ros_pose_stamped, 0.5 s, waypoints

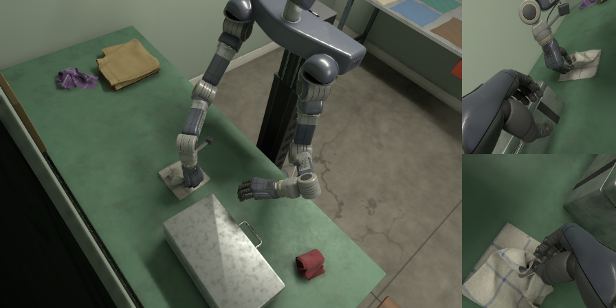R 508 59 852, 0 -48 -88, 0 88 -48, 0, tips 15 43 122, 20 57 125, 3 55 124, -13 51 122, -28 53 109. L 419 309 973, 22 -26 -94, -61 72 -34, 45, tips 14 -17 124, 21 -77 125, 4 -77 125, -13 -77 122, -28 -79 110. Base. Camera 936 664 2041, -43 -40 -80, -77 63 10
right_pose: {position: {x: 0.5078, y: 0.0588, z: 0.8524}, orientation: {x: -0.002, y: 0.969, z: -0.246, w: 0.001}}
right_gripper: {position: 0.0000}
right_thumb: {thumb_x: 0.0149, thumb_y: 0.0435, thumb_z: 0.1220}
right_index: {index_x: 0.0199, index_y: 0.0571, index_z: 0.1252}
right_middle: {middle_x: 0.0035, middle_y: 0.0550, middle_z: 0.1244}
right_ring: {ring_x: -0.0129, ring_y: 0.0510, ring_z: 0.1217}
right_little: {little_x: -0.0277, little_y: 0.0527, little_z: 0.1094}
left_pose: {position: {x: 0.4193, y: 0.3086, z: 0.9727}, orientation: {x: -0.339, y: 0.925, z: -0.163, w: 0.060}}
left_gripper: {position: 0.0453}
left_thumb: {thumb_x: 0.0144, thumb_y: -0.0168, thumb_z: 0.1242}
left_index: {index_x: 0.0211, index_y: -0.0770, index_z: 0.1249}
left_middle: {middle_x: 0.0036, middle_y: -0.0772, middle_z: 0.1253}
left_ring: {ring_x: -0.0127, ring_y: -0.0773, ring_z: 0.1216}
left_little: {little_x: -0.0276, little_y: -0.0792, little_z: 0.1095}
base: {forward: 0.0000, left: 0.0000, turn_left: 0.000}

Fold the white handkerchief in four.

right_pose: {position: {x: 0.5064, y: 0.0725, z: 0.8327}, orientation: {x: -0.002, y: 0.966, z: -0.258, w: -0.001}}
right_thumb: {thumb_x: 0.0188, thumb_y: 0.0655, thumb_z: 0.1111}
right_index: {index_x: 0.0196, index_y: 0.0413, index_z: 0.1189}
right_middle: {middle_x: 0.0041, middle_y: 0.0486, middle_z: 0.1213}
right_ring: {ring_x: -0.0129, ring_y: 0.0509, ring_z: 0.1217}
right_little: {little_x: -0.0277, little_y: 0.0526, little_z: 0.1094}
left_pose: {position: {x: 0.4193, y: 0.3085, z: 0.9727}, orientation: {x: -0.339, y: 0.925, z: -0.163, w: 0.060}}
left_thumb: {thumb_x: 0.0145, thumb_y: -0.0166, thumb_z: 0.1242}
left_index: {index_x: 0.0211, index_y: -0.0771, index_z: 0.1249}
left_middle: {middle_x: 0.0036, middle_y: -0.0773, middle_z: 0.1253}
left_ring: {ring_x: -0.0127, ring_y: -0.0775, ring_z: 0.1216}
left_little: {little_x: -0.0276, little_y: -0.0794, little_z: 0.1095}
base: {forward: 0.0001, left: 0.0001, turn_left: 0.000}
